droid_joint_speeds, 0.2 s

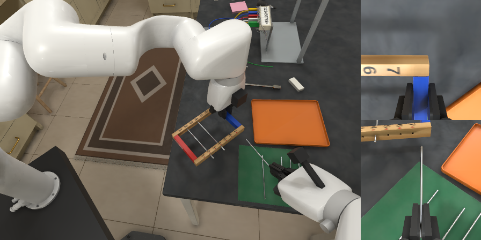R joints 122 -52 -109 116 6 31 -87, 618 -161 887, 15 78 -61, 98 -17 1, 2. L joints 29 42 -7 70 5 68 107, 660 64 889, 0 0 -100, 100 -7 0, 13. Camera 357 -184 1442, 27 48 -84, 76 -64 -12

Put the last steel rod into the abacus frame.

[0.19, -0.07, -0.03, -0.25, -0.12, 0.26, 0.01, 1.00, 0.00, 0.00, 0.00, 0.00, 0.00, 0.00, 0.00, 1.00]
